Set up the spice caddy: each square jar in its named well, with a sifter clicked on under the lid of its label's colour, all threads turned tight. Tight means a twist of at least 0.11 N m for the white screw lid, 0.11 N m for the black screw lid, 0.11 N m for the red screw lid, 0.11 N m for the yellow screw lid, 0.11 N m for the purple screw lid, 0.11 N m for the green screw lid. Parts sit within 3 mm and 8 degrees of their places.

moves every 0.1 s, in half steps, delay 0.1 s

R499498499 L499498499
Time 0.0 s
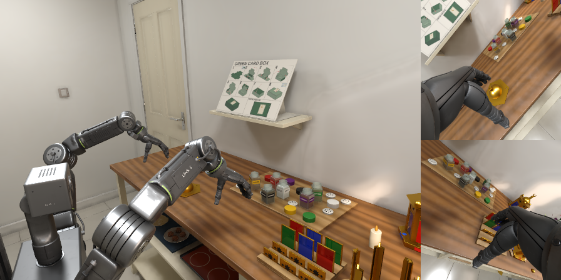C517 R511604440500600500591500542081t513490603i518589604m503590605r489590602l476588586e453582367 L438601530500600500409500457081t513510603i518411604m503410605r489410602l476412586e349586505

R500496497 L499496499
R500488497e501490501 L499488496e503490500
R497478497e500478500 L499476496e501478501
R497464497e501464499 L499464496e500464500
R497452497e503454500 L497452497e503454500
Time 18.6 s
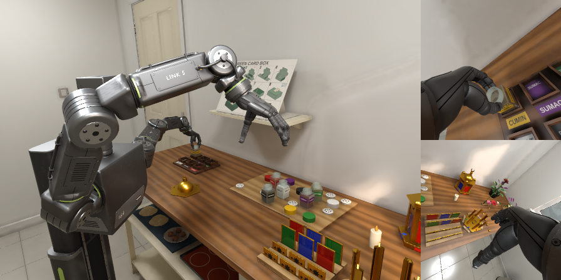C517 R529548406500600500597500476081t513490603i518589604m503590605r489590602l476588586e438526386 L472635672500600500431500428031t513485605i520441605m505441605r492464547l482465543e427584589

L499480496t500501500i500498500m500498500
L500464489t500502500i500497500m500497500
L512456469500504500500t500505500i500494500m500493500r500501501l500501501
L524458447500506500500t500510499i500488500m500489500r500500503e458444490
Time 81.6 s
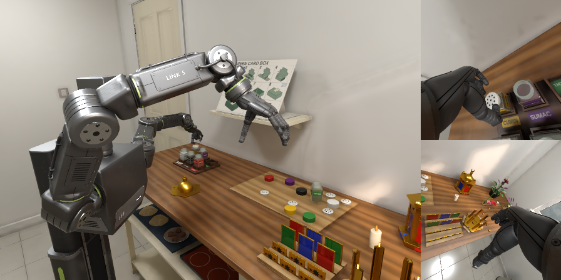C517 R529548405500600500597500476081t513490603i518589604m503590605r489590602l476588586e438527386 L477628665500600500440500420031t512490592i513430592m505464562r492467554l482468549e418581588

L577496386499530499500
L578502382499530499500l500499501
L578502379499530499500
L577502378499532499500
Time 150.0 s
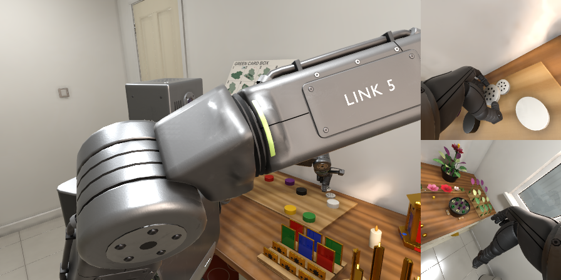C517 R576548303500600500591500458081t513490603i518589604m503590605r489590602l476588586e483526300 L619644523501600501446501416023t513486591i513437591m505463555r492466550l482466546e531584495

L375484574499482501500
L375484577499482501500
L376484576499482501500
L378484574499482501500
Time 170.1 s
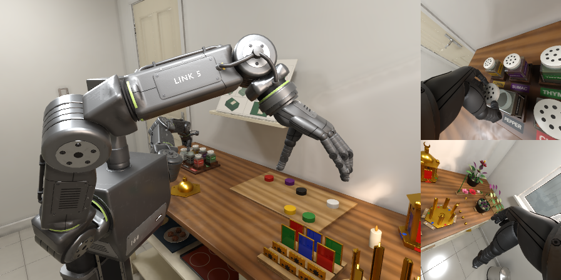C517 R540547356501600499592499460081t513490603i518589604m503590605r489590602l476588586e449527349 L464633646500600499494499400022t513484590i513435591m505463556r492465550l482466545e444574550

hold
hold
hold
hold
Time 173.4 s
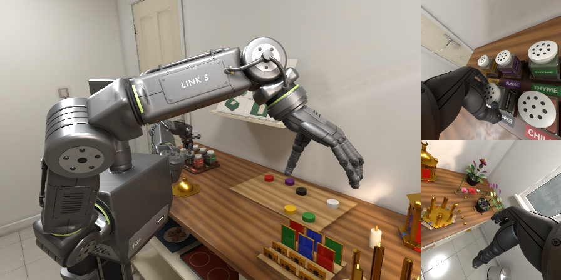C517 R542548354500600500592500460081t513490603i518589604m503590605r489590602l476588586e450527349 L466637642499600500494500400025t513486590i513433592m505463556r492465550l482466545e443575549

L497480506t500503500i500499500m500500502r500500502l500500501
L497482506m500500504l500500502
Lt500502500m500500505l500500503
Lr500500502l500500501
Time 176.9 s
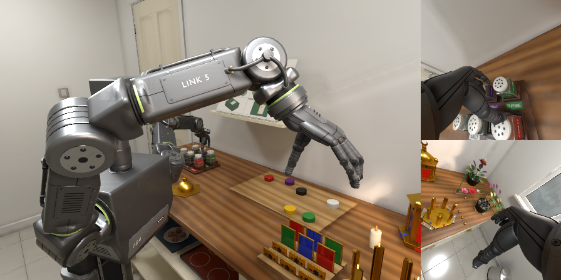C517 R542548354500600500592500460081t513490603i518589604m503590605r489590602l476588586e450527349 L491627633499600501455500410048t513502603i513420604m505464562r492466555l482467550e445570548

L594498422499552499500e503496500
L592502413499552499500e497496497
L589506408500550500500
L586508399499550499500
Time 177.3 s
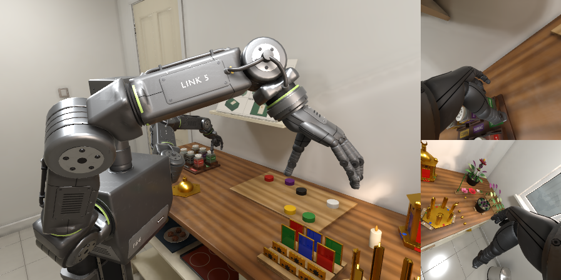C517 R542548353500600500592500460081t513490603i518589604m503590605r489590602l476588586e449527349 L507627621499600501432500427048t513502604i513420604m505464562r492466555l482467550e444569548

L584510393499550499500
L580512386499550499500
L578512382499550499500
L577512378499548499500
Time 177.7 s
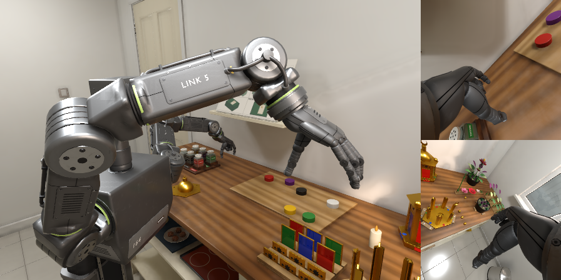C517 R542548353500600500592500460081t513490603i518589604m503590605r489590602l476588586e449527349 L522629603499600501414500449048t513502604i513420604m505464562r492466555l482467550e444569548

L574512375499546499500
L571512375499542499500
L570512373499540499500
L567512373499536499500
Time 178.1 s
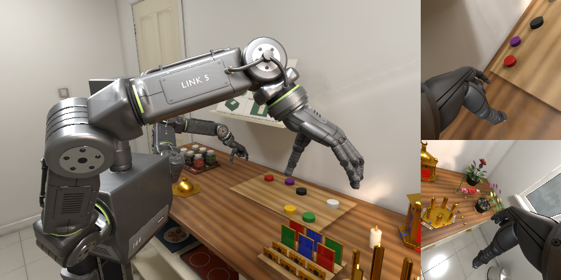C517 R542548353500600500592500460081t513490603i518589604m503590605r489590602l476588586e449527349 L535631583500600502404500473048t513502604i513420604m505464562r492466555l482467550e446569548

L569512372499534499500
L569512375499532499500
L571512375499530499500
L573512376499528501500
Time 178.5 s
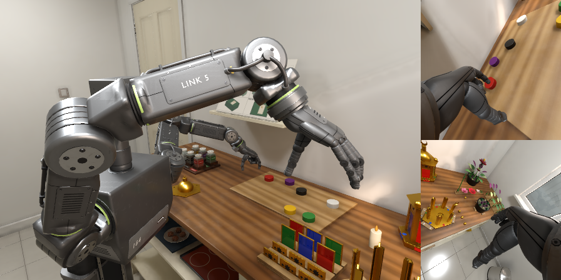C517 R542548353500600500592500460081t513490603i518589604m503590605r489590602l476588586e449527349 L547633563500600502400500492048t513502604i513420604m505464562r492466555l482467550e452569549

L574512378499526501500
L577512380499522499500
L581512382499520499500
L585512386499518499500
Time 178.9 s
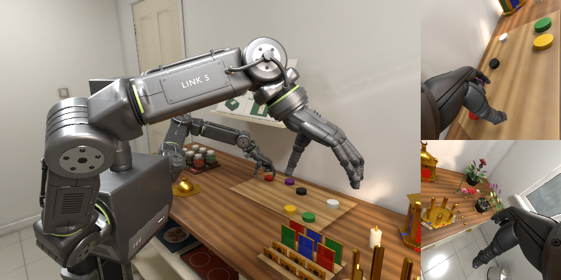C517 R542548353500600500592500460081t513490603i518589604m503590605r489590602l476588586e449527349 L560636543500600501400499507048t513502604i513420604m505464562r492466555l482467550e464570550

L592512391499516499500
L598510397499514499500
L603510402500512497500
L609510411500510497500
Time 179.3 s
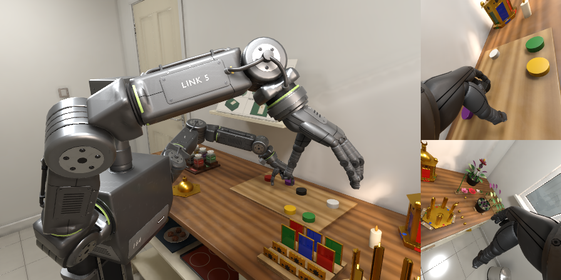C517 R542548353500600500592500460081t513490603i518589604m503590605r489590602l476588586e449526349 L576638525500600501401499516048t513502604i513420604m505464562r492466555l482467550e480578549

L615512421500508497500
L622512431501508499500
L628512440501506499500
L627510451501506499500
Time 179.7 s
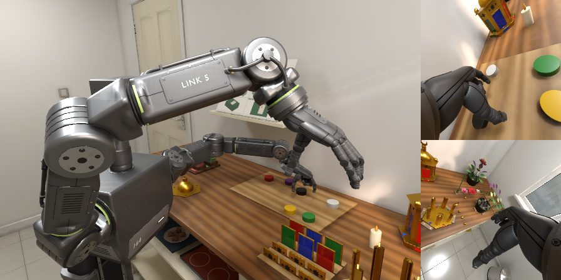C517 R542548353500600500592500460081t513490603i518589604m503590605r489590602l476588586e449526349 L596640512500600501402500521048t513502604i513420604m505464562r492466555l482467550e500593541

L624510460
L605510472500504497500
L583510480
L553510489
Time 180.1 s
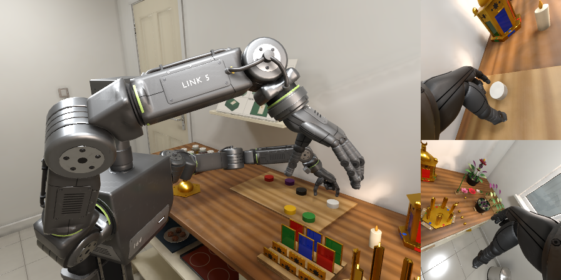C517 R542548353500600500592500460081t513490603i518589604m503590605r489590602l476588586e449526349 L617642506499600500403499524048t513502604i513420604m505464562r492466555l482467550e519603523

L531510495
L514506500503500497500
hold
hold
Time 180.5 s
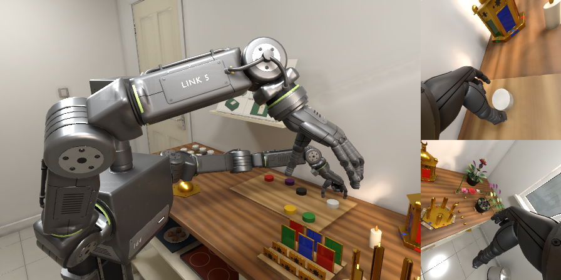C517 R542548353500600500592500460081t513490603i518589604m503590605r489590602l476588586e449526349 L622644505500600500403500524048t513502604i513420604m505464562r492466555l482467550e526604513

hold
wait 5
Li500499500
Lt500502501i502497501m499499510
Lt500505501i504494501m499488529
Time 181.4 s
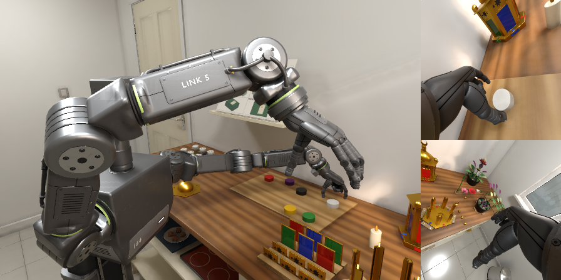C517 R542548353500600500592500460081t513490603i518589604m503590605r489590602l476588586e449526349 L623644505501600501403500524048t513502604i513419604m505464563r492466555l482467550e526603512

Lt500507500i506495501m499463540
Lt500506499i505495500m501451531
Lm501460513
Lm501478501
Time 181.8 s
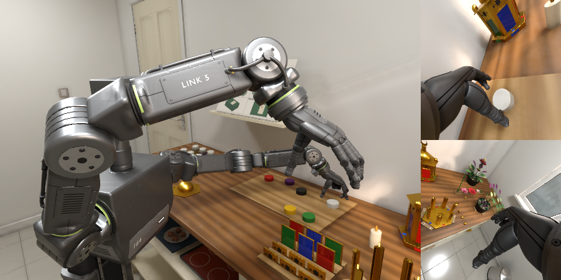C517 R542548353500600500592500460081t513490603i518589604m503590605r489590602l476588586e449526349 L623644505501600501403500524079t513510604i519412605m505424606r492466555l482467550e526603512

hold
hold
L493518498t500495501i501505500m500506500
L493538498t500489501i501511500m500512500
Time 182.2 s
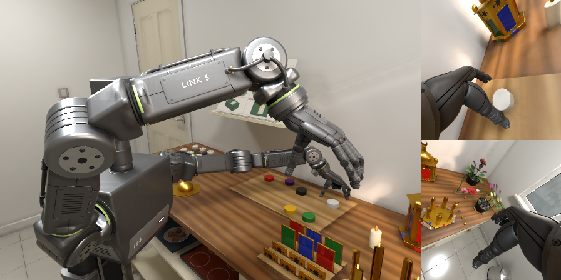C517 R542548353500600500592500460081t513490603i518589604m503590605r489590602l476588586e449526349 L623645505501600501403500524081t513511603i519413605m505411605r492466555l482467550e526603512

L493544498t500487501i500510500m500512500
L494536497t500487500i500506499m500512500
L496520498t500488500i500507499m500512500
Lt500487500i500511500m500512500
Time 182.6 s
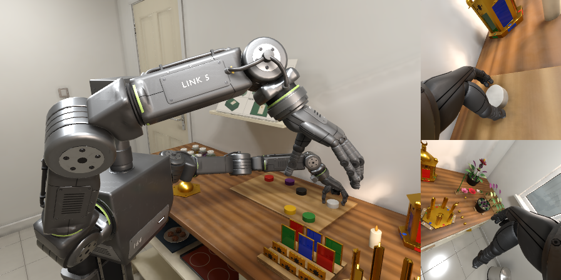C517 R542548353500600500592500460081t513490603i518589604m503590605r489590602l476588586e449526349 L622651505501600501403500525058t513495604i520425606m505426605r492466555l482467550e525606512

Lt500487500i500511500m500512500
Lt500489500i500512500m500512500
Lt500499500i500500499m500501500
L494496500t500493499i499501499m500501498r500500499l500500499
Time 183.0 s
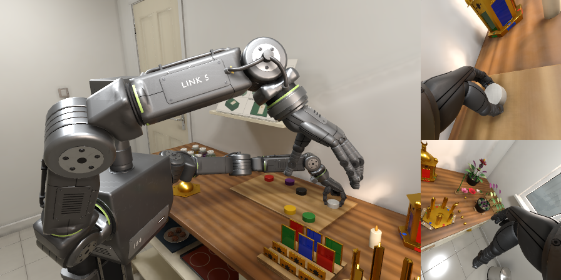C517 R542548353500600500592500460081t513490603i518589604m503590605r489590602l476588586e449526349 L622652505501600501403500525041t513489605i520435606m505436606r492466555l482467550e525607512

L493484504500498500500t501487498i499502499m500503498r500500497l500500498
L484468512500494500500t501487498i499504500m500505498l501500498
L465458533500486500500t501487498i500507500m500508499l501499498
L442456555500476500500t500488498r500500498l501499498e448478585
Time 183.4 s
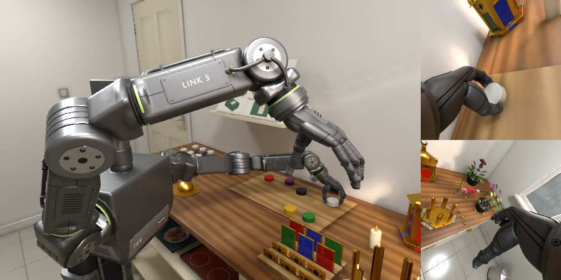C517 R542548353500600500592500460081t513490603i518589604m503590605r489590602l476588586e449526349 L621649507500600501403500523041t513487605i520433605m505434605r492466553l482467548e524606514

L420460576500466500500r500500498
L406464589499458501500r500500498l500500498
L398472596499454501500
L397476600499452501500m500507498r500500498l500500498
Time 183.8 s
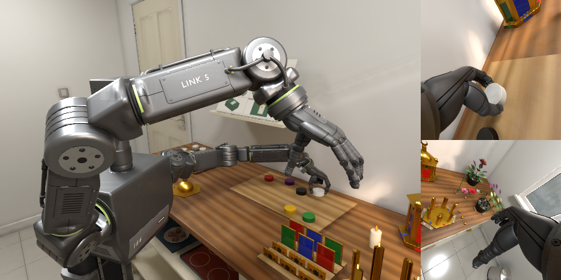C517 R542548354500600500592500460081t513490603i518589604m503590605r489590602l476588586e449526349 L609643519501600501400501503041t513488605i520434606m505435606r492466551l482466546e513602530

L397480600500452500500
L395480602500452500500
L397480603499452501500r500499498l500499499
L397480603499452501500
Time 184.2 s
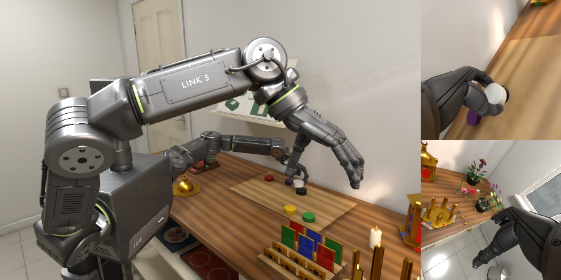C517 R542548353500600500592500460081t513490603i518589604m503590605r489590602l476588586e449526349 L592640536501600501403501476041t513488604i520434606m505435605r492466549l482466544e497591543

L397482603500452503500e420432526
L397482603500452503500
L397482603500452500500t501487498r499499499l500500499
L397482603500452500500
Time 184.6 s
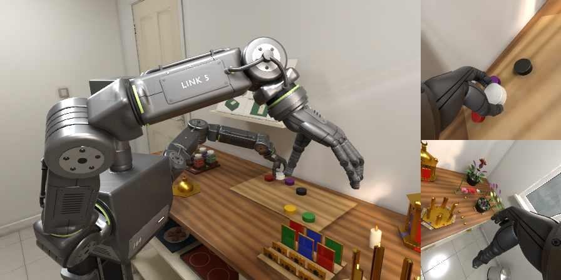C517 R542548353500600500592500460081t513490603i518589604m503590605r489590602l476588586e449527349 L575637553500600501413500451041t513488604i520434606m505435605r492465547l482465543e482578548

L395482605500452500500
L397480603500452503500
L397480603500452503500
L397480603501452501500
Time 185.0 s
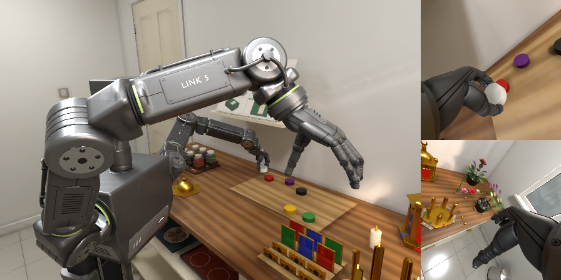C517 R542548353500600500592500460081t513490603i518589604m503590605r489590602l476588586e449527349 L558635570500600501430500429041t513488604i520434606m505435605r491465547l482465542e470569549

L397482603500452500500
L397482603500452500500
L397482600500452500500
L397482600501452501500
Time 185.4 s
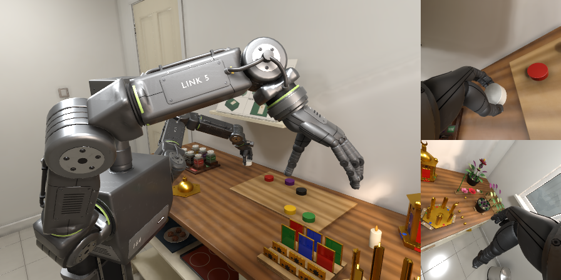C517 R542548353500600500592500460081t513490603i518589604m503590605r489590602l476588586e449527349 L541632587500600500452500412041t513488604i520434606m505435605r491465547l482465542e461564548

L398482602501452501500
L398480602501452501500e475500499
L398480602501452501500
L395482602501452501500
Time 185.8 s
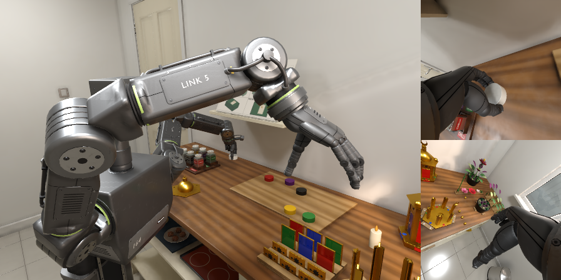C517 R542548353500600500592500460081t513490603i518589604m503590605r489590602l476588586e449527349 L524629604499600500478500403041t513488604i520434606m505435605r491465547l482465542e456562547

L395482602501452501500
L398482602501452501500
L401484599501454501500
L407488594501456501500
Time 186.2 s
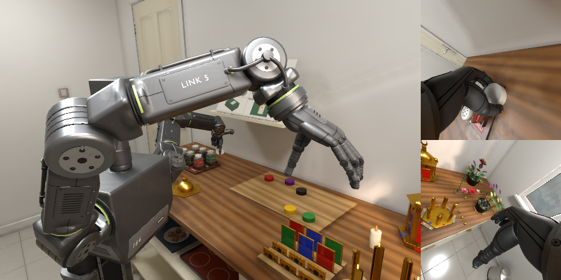C517 R542548353500600500592500460081t513490603i518589604m503590605r489590602l476588586e449527349 L507627621499600499505500400041t513488604i520434606m505435605r491465547l482465542e454564547

L420494578501462501500
L437500562503470500500
L459508538503482500500
L477514522501490501500
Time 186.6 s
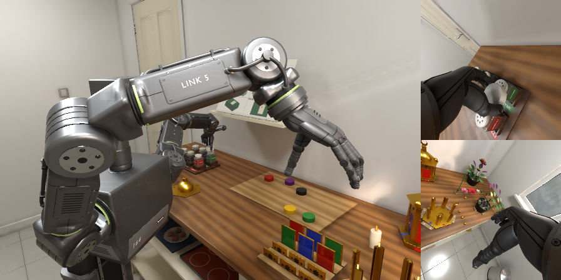C517 R542548353500600500592500460081t513490603i518589604m503590605r489590602l476588586e449527349 L494626634499600499526500404041t513488604i520434606m505435605r491465547l482465542e457569549

hold
L496506501500498500500
hold
hold
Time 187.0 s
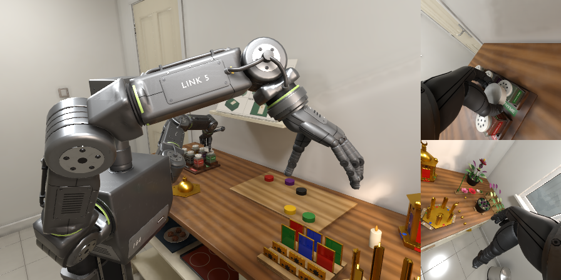C517 R542548353500600500592500460081t513490603i518589604m503590605r489590602l476588586e449527349 L493628636499600500529500404041t513488604i520434606m505435605r491465547l482465542e459571550

hold
L497498500
B499501501
B492505508
B479512520
B467518532
